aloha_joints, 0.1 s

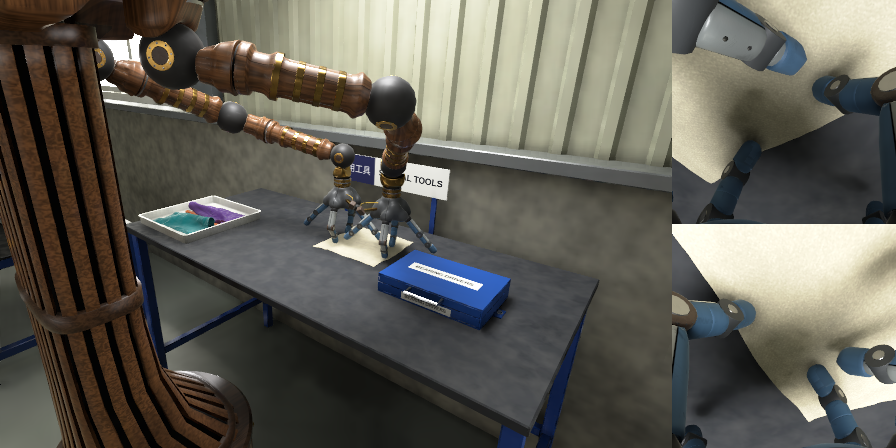R joints 51 82 -119 86 82 -60 17, 693 -370 18, 0 0 -100, 93 37 0, 74, tips 0 -47 179, 146 0 157, 0 47 179, -146 0 158. L joints -3 66 -93 62 69 -77 83, 675 -178 18, 0 0 -100, -97 -25 0, 74, tips 0 47 178, 146 0 158, 0 -47 178, -146 0 157. Torso joints 419. Base. Camera -353 -1090 579, 69 63 -36, 68 -74 1
[-0.051, 1.150, -1.618, 1.084, 1.207, -1.336, 1.445, 0.38, 0.000, 0.047, 0.178, 0.146, 0.000, 0.158, 0.000, -0.047, 0.178, -0.146, 0.000, 0.157, 0.891, 1.422, -2.077, 1.495, 1.439, -1.056, 0.300, 0.38, 0.000, -0.047, 0.179, 0.146, 0.000, 0.157, 0.000, 0.047, 0.179, -0.146, 0.000, 0.158, 0.419, 0.000, 0.000, 0.000]

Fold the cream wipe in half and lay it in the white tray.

[-0.055, 1.146, -1.617, 1.071, 1.212, -1.334, 1.436, 0.36, 0.000, 0.043, 0.178, 0.145, 0.000, 0.158, 0.000, -0.042, 0.177, -0.144, 0.000, 0.159, 0.888, 1.416, -2.080, 1.485, 1.441, -1.055, 0.295, 0.37, 0.000, -0.044, 0.179, 0.146, 0.000, 0.158, 0.000, 0.044, 0.179, -0.146, 0.000, 0.158, 0.418, 0.000, 0.000, 0.000]
